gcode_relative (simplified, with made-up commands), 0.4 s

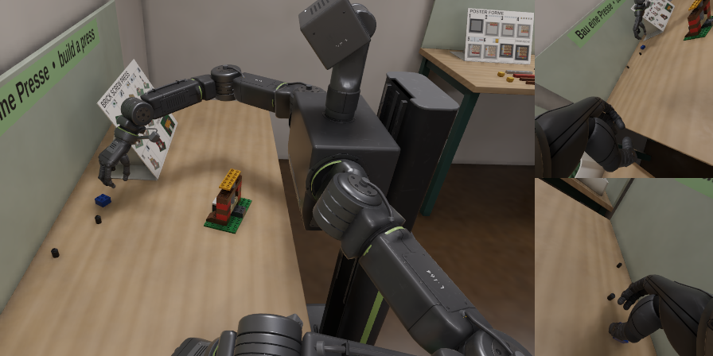R 585 -187 104, -1 0 -100, 69 73 -1, 29, tips 13 19 105, 20 60 105, 5 60 106, -8 34 56, -18 33 50. L 310 440 203, 0 0 -100, -82 57 0, 7, tips 14 -26 91, 15 -53 92, 5 -36 62, -8 -34 56, -18 -33 50. Base. Camera 280 715 737, -10 -82 -56, -99 7 8

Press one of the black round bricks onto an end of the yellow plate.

T1 G91 G1 X33.0 Y31.5 Z-26.1 A0.2 B-0.3 C1.8 S29.0
T2 G91 G1 X0.1 Y0.3 Z-0.2
